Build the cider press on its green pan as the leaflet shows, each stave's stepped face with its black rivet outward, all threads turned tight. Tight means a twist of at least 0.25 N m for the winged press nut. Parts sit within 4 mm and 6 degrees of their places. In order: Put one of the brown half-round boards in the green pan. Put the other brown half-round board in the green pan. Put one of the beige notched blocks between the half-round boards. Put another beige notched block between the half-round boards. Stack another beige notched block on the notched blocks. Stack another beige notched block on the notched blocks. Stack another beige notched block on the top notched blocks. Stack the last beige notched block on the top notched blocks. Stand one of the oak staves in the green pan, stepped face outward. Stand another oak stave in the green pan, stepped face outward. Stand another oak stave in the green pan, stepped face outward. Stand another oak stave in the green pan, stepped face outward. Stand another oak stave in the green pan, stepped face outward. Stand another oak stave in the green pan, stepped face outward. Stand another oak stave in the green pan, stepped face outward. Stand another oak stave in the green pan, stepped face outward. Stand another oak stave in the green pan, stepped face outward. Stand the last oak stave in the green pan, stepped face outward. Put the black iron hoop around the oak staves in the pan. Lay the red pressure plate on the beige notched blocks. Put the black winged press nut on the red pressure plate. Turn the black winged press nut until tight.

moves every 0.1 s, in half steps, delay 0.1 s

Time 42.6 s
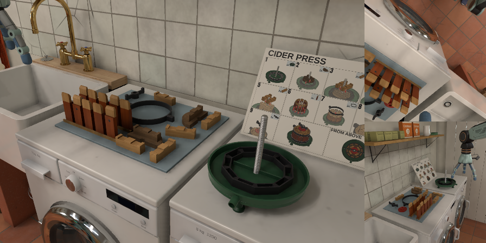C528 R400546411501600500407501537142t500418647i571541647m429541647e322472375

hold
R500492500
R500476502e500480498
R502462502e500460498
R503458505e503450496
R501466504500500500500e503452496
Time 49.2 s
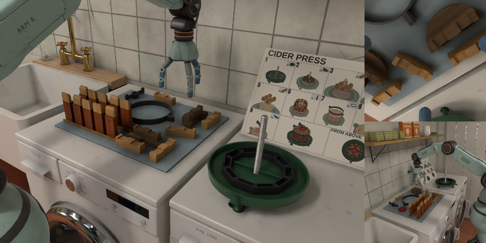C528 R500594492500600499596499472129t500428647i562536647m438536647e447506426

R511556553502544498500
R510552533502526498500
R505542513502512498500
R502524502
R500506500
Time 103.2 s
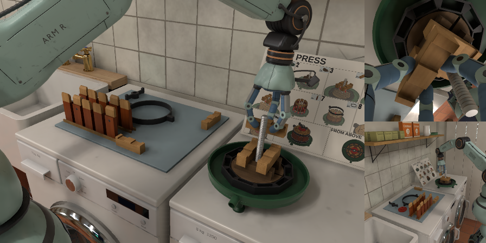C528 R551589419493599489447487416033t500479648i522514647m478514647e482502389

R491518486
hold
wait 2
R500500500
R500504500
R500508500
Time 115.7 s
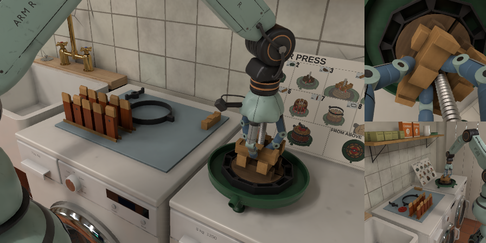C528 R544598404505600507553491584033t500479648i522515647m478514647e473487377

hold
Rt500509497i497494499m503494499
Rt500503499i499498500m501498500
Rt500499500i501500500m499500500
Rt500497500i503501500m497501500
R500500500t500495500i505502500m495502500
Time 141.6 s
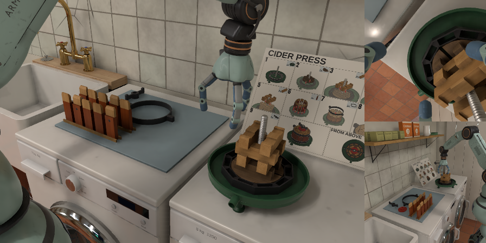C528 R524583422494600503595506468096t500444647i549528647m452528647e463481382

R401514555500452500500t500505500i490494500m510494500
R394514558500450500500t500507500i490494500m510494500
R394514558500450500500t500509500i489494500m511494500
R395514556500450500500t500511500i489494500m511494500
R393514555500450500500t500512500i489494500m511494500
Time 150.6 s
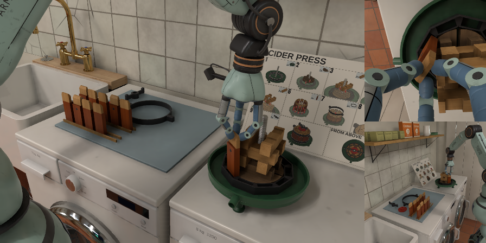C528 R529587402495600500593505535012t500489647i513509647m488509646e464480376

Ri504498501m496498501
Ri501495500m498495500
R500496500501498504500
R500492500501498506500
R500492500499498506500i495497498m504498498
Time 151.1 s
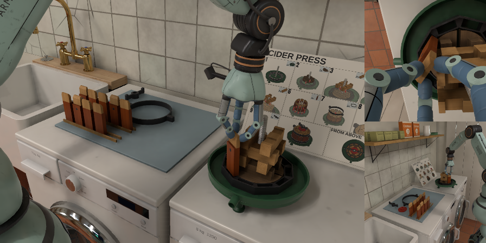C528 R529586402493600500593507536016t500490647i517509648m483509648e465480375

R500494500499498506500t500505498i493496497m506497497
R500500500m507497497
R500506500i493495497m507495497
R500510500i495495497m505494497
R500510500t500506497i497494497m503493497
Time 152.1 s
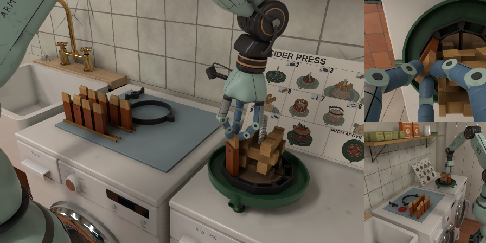C528 R529587402490599500592510537011t500489647i512508646m488508646e466481376

Ri508498502m492498502
Ri505496500m495496500
Ri502495498m500495498
R500500500
R500496500498500502500
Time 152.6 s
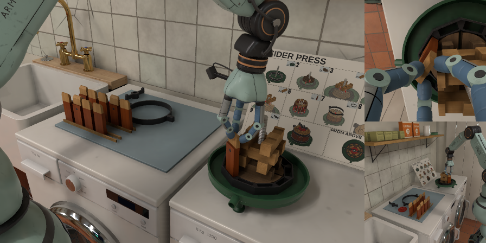C528 R529587402490599500593510537018t500490647i518509648m482509648e466481376

R500492500497502504500
R502492500497502505500
R502494500
R502500500500500502500
R500504500
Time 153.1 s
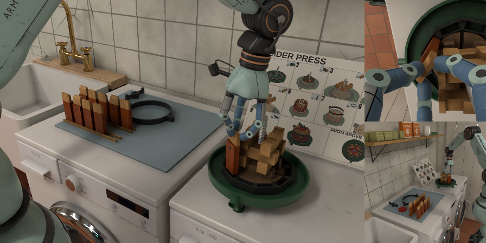C528 R529585402487599498592513536018t500490647i518509647m482509648e467482376

R500508500
R498510500
R500512500
R500512500
R500510500
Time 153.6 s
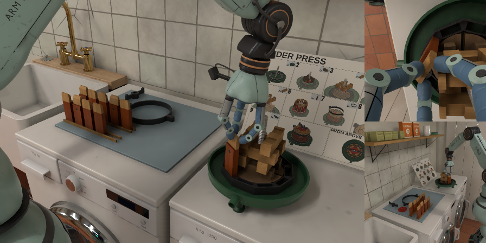C528 R529588402486599498592514536018t500490647i518509647m482509648e468483377

R500510500
R500510500
R500510500
R500510500
R500510500
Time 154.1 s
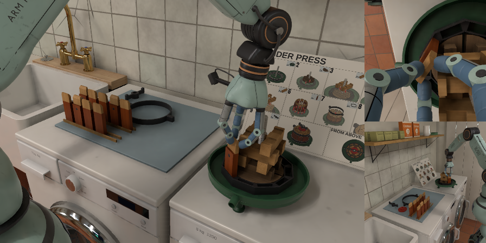C528 R529591402486599498592514536018t500490647i518509647m482509648e469484377

hold
R500500500i495500500
Ri495501500
Ri495502500
Ri495499500
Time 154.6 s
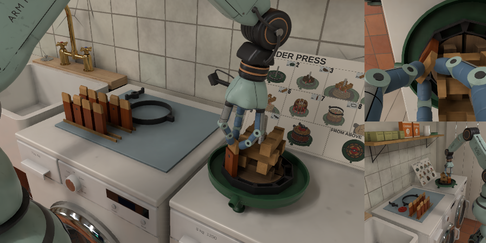C528 R529591402486599498592514536017t500491647i516511648m482509648e470484377

Ri496496499
Ri496493498
Rt500504498i501497499m501496499
R500500500500500498500t500502500i501500500m500499500
R498500500501500494500t500499500i501502500m499501500
R496500499504500491500t500497500i503502500m497502500
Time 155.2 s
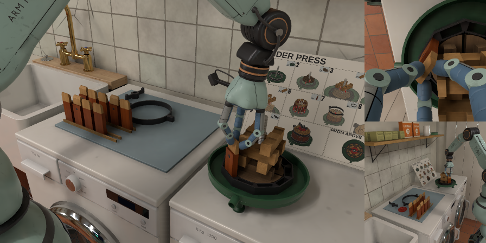C528 R530591402487599498592513536016t500490647i513511648m482509648e469484377

R496500497505500487500t500495500i505503500m495502500
R498500498505500485500t500496500
R498498500505500487500t500494500i502500500m499500500
R498484500i500498499m504498499
R500466502i499496499m506497499
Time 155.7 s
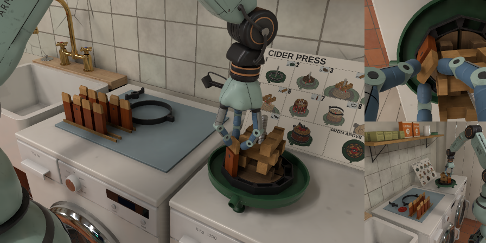C528 R529591402498600502593501536026t500485647i517514648m477512648e464480376

R487460514500502498500
R469464530500506498500
R446480552500508500500m502500500
R428496573500510500500
R418504583502514500500
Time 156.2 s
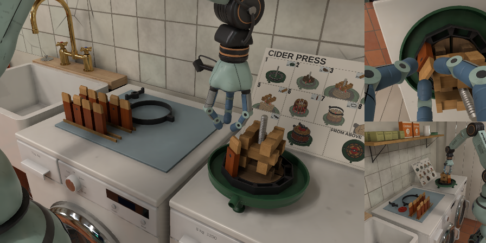C528 R522583409500600503595499533022t500482647i517510647m483509647e456475376

R413506584502514500500
R413506584502514498500
R411506586502514498500
R411506586502514500500
R411506586502514500500
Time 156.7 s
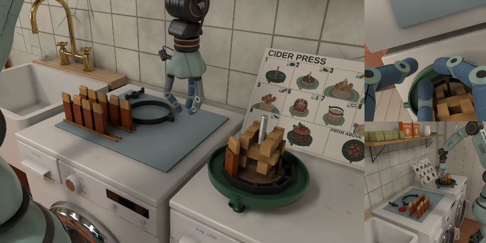C528 R502584430502600503598497521022t500482647i517510647m484509647e446473382

R413506586502514500500
R412506588502514500500
R410506588504514501500
R411506586504514501500
R413506586502512500500
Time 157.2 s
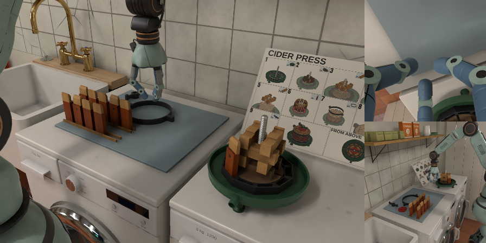C528 R477586454503600504600497508022t500482647i517510647m484509647e438474392

R418508581502512500500
R431514567504510501500
R446524554504508499500
R467534532502506500500
R487538514
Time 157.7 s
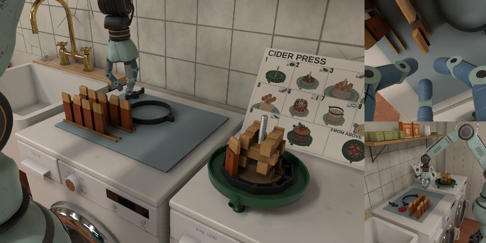C528 R454589477504600506600496496022t500482647i517510647m484509647e432480404

R497526505
hold
hold
hold
R502518498t500498500i501500500m499501500
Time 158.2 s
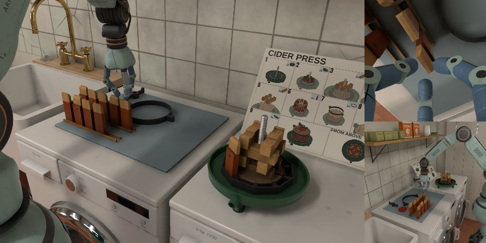C528 R453595479504600506600497495022t500482647i517510647m484509647e432482407

R502536498t500495500i503502500m496502500
R500540500
R500532500500500498500i503501500
R500518498
hold
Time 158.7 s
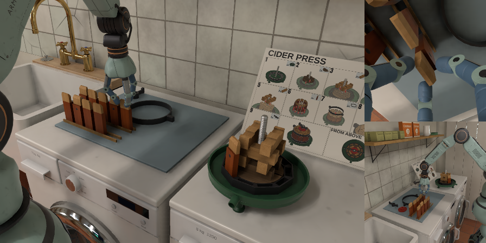C528 R453602479504600506600496495029t500477647i519511647m481511647e433485410

R500500500
hold
Rt500508500i495498501m506497500
Ri495497500
Ri494497500m506497500
Ri493496498
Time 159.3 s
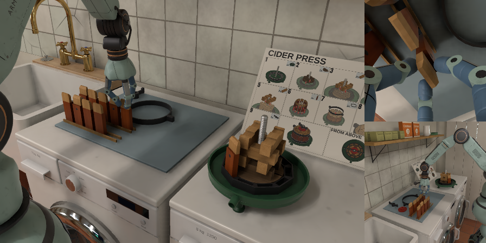C528 R453603478505600506600496495022t500482647i517510648m483510647e433485411

Ri493496498
Ri493496498
Rt500500499i493496497m501499499
Ri492496497m502499499
Rm504499498
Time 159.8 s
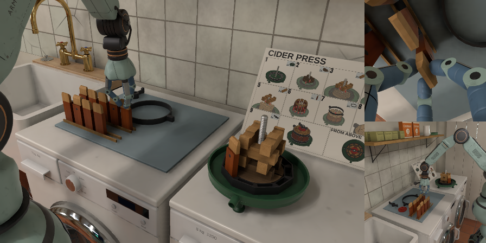C528 R453603478505600506600496495015t500484647i512507647m485507647e433485411

Rt500501498m505501498
Rt500502499m507502498
Rt500503499m508503498
hold
R500498500
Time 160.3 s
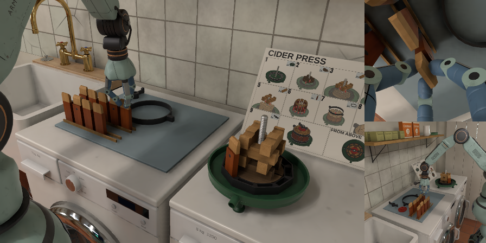C528 R453603478505600506600496495014t500484646i512506647m487508647e433485411

R500484500
R502468498
R518462491500504500500
R543462480500508500500
R570472465500510500500
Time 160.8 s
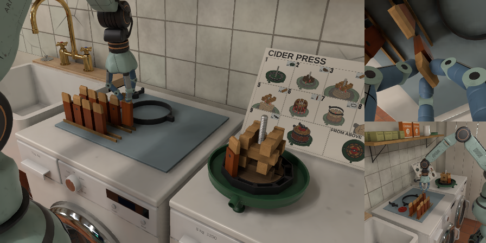C528 R456596477505600506600496493014t500485646i512507647m488509647e433483408

R593478456500512500500
R602482450500516500500
R609482449498518498500
R611482447498516498500
R609482447500516498500
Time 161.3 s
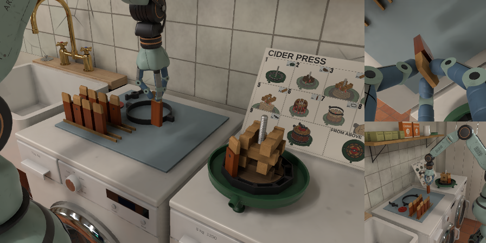C528 R482591464506600506598495479014t500485646i512507647m488509647e442480399

R611482445500518498500
R611482445500518498500
R611482447500516498500
R611482447500516498500
R609482447500516498500
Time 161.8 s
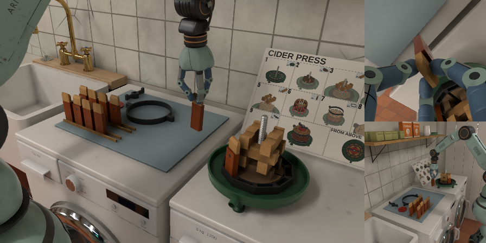C528 R510586450507600506594495466014t500485646i512507647m488509647e453481393

R611482447500518498500
R611482447501518496500
R611482447501516496500
R611482445500516498500
R611482445500518498500
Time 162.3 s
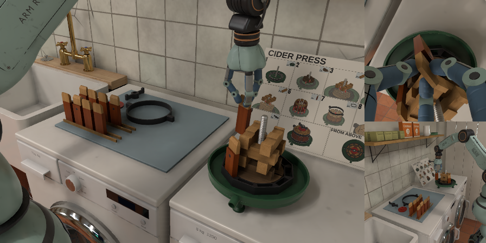C528 R543580434509599505586495450014t500485646i512507647m488509647e467487388

R607484448500516498500
R596490450500514498500
R565512450500512498500
R532532455501510496500
R501536467
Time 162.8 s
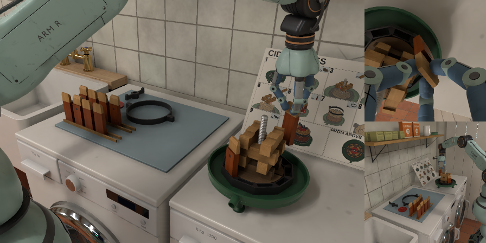C528 R566579421510599504579495439014t500485646i512507647m488509647e482499384

R481532482498502498500
R485518493
R494506499500500500500
hold
hold
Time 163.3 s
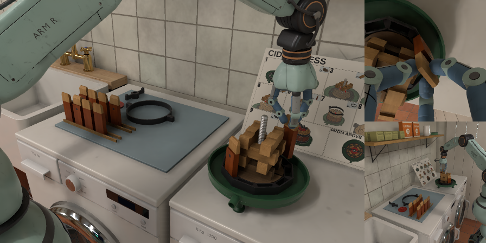C528 R565585416512599504577493437014t500485646i512507647m488509647e481497382

hold
R498502500500504502500
R498504498499506504500
R498504498499506504500
R498504498499506504500
R498506500
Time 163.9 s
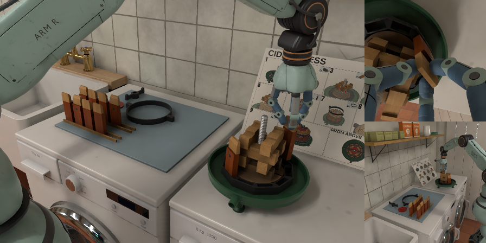C528 R564586415510599503576495435014t500485646i512507647m488509647e482498382

R498508500
R500510500
R500510500
R500512500
R500512500
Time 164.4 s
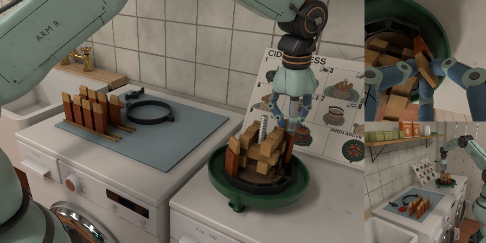C528 R564588415509600503574496433014t500485646i512507647m488509647e482499382

R500510500
R500510500
R500512500
R500512500
R500510500
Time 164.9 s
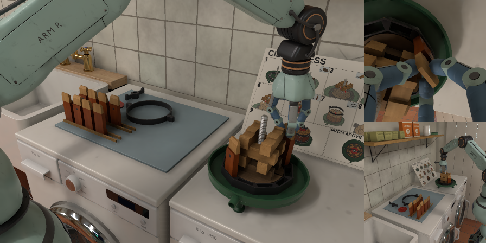C528 R564591415509600503574496433014t500485646i512507647m488509647e483500383

R498510500
hold
R500502500
hold
hold
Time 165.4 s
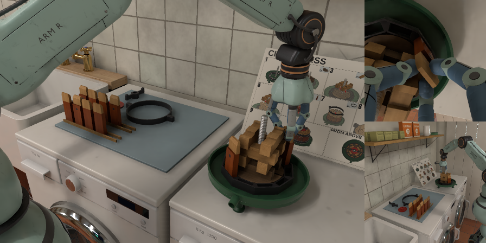C528 R564593415509600503574495433014t500485646i512507647m488509646e483501383

R500502500498502502500t500500501i493497497m499499500
R502502500497500505500t500500501i497499499
R504502501496500511500t500499500i501500500m500501500
R506502501495500513500t500498499i503502500m499502500
R505502503495500513500t500497499m498503500
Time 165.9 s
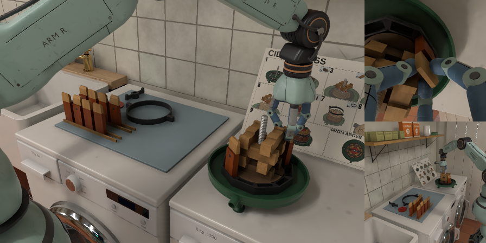C528 R564593415503600500574498433016t500484647i513507648m487508647e485504384

R502498502496500511500m498502500
R502482500496500507500
R500460500
R491442504500498500500
R477436512500492500500t500501500i502501500
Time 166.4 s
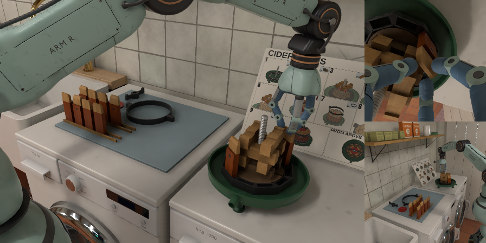C528 R564589415496600498574501433021t500481646i515508647m485510647e489509385

R446452532500482500500m500499500
R416476552502474500500i501501499m499499500
R397492563502468502500
R391502565500464502500
R391506565500464502500
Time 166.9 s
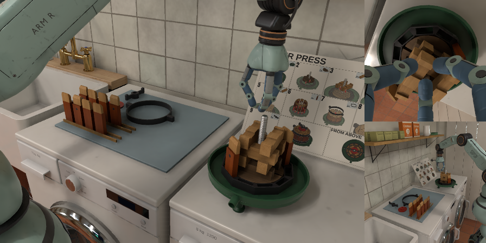C528 R544579427497600497587502451021t500482646i516509646m484509647e476495388

R393506566502466502500
R393506564502466502500
R391506565502464502500
R391504565502464502500
R393504564502466502500
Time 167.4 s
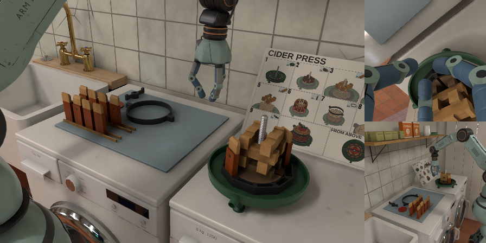C528 R514581446497600497599502484021t500482646i516509646m484509647e460485394

R393506562502466502500
R393508564500464502500
R391506565499464504500
R393506566501466504500
R390506567502464502500
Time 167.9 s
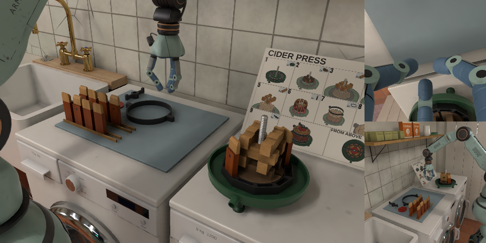C528 R485583464497600495598504517021t500482646i516509646m484509647e447482400

R391506565502466502500
R393506564502466502500
R393508564502464502500
R393506566501464504500
R393506566501466504500
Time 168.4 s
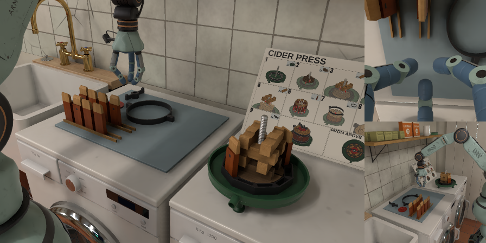C528 R458584480497600495589505546021t500482646i516509646m484509647e435485409

R391508565502466502500
R393508564502466502500
R393506564502464502500
R398508561502466502500
R414516552501472504500
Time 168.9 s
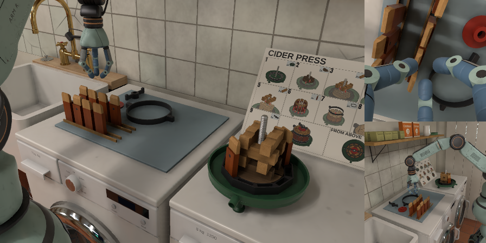C528 R428586499497600494568506573021t500482646i516509646m484509647e423494421

R433526539501478504500
R460536524502488502500
R483538511502496500500
R495524503502498500500
R500508500
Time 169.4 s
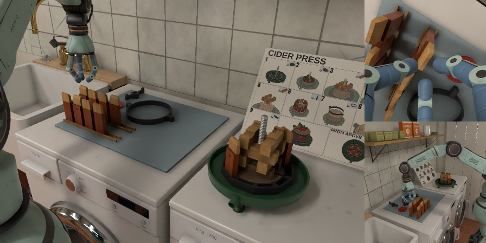C528 R412594508497600495555506583021t500482646i516509646m484509647e416504429

hold
hold
R500518500t500495500i504502500m496502500
R500536500
R502540500i503502500
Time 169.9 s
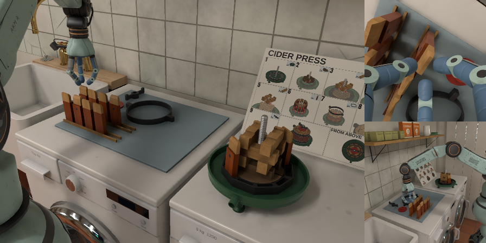C528 R412597508496600495554506584025t500480646i518510646m483510647e416505430

R502532500
R500518498
hold
R500500500
hold
Rt500504501i497498500m503498500
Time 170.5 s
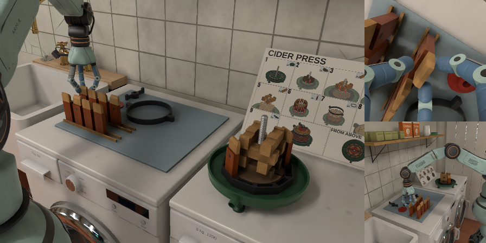C528 R412603508496600495554506584030t500477646i520511646m480511647e416508431

Ri497498501m503498501
Rt500505501
Rt500505500i497498500m504498500
Rt500505500i496498499m504498499
Rt500506499
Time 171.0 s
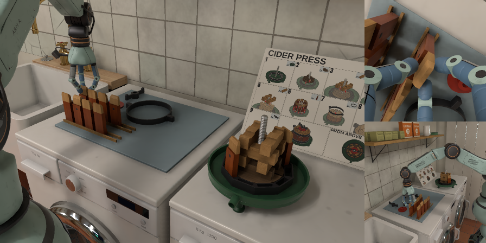C528 R412603508496600495554506584020t500483647i516509647m484509647e416508431

Rt500506499
Rt500506499i498499500
Ri497498500m502498499
Rt500505500i498497500m503496499
Rt500506499i498495500m503495499
Ri498494499m503494499
Ri497493497m503493498
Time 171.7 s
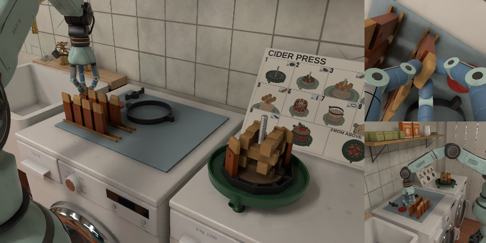C528 R412603508496600495554506584014t500488648i514509648m486509647e416508431

R500498500i498493498m503492498
R500486500
R500468502
R500446500
R500430500
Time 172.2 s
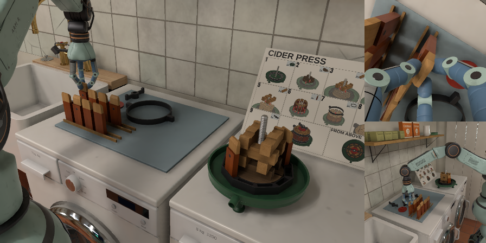C528 R412598508496600495554506584014t500487649i514507648m486507648e416506431

R500410500498502500500
R505398497498504500500
R525394487500514498500
R552400474500528498500
R580428459500542498500
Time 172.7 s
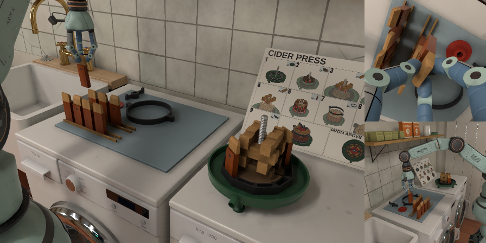C528 R416572506497600495561505579014t500487649i514507648m486507648e417498425

R600466449501554496500
R612492441503560496500
R610508441503560496500
R612512441500562498500
R612512441500560498500
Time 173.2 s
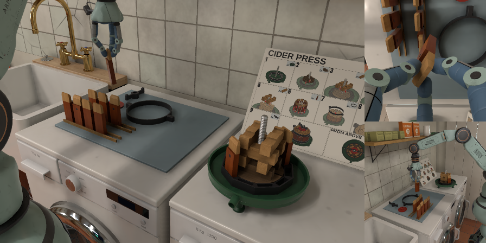C528 R444566491497600499593503537014t500486649i514507648m486507648e428484411

R610512441502558498500
R610512441502560498500
R612512441502562498500
R612512441502560498500
R612512441502560498500
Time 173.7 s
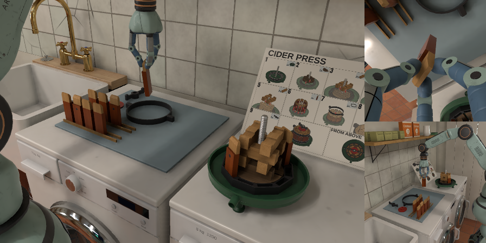C528 R475569474498600503598503480014t500487649i514507648m486507648e439479401

R610512441502560500500
R610512441502560500500
R612514441502560500500
R612514441502560500500
R610512443502560502500
